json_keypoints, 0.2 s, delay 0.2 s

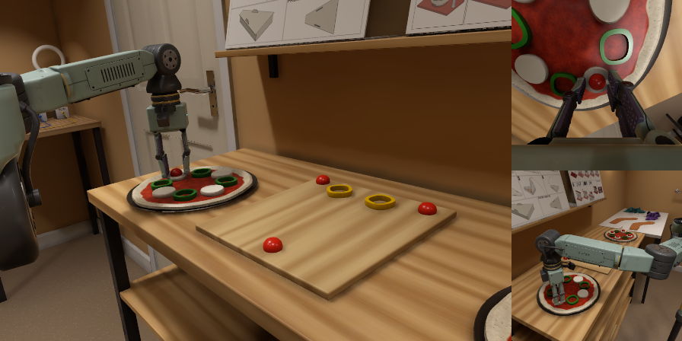R 510 561 38, 0 0 -100, -95 33 0, 37. Base. Camera 344 -388 300, 35 89 -29, 92 -38 -8
{"arm": {"points": [509.6, 561.3, 157.9, 536.7, 551.8, 37.9, 482.7, 570.3, 37.9]}, "base": [0.0, 0.0, 0.000]}

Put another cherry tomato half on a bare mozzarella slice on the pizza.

{"arm": {"points": [513.1, 528.5, 187.8, 541.6, 518.7, 67.9, 484.8, 538.3, 67.8]}, "base": [-0.1, 0.0, 0.000]}
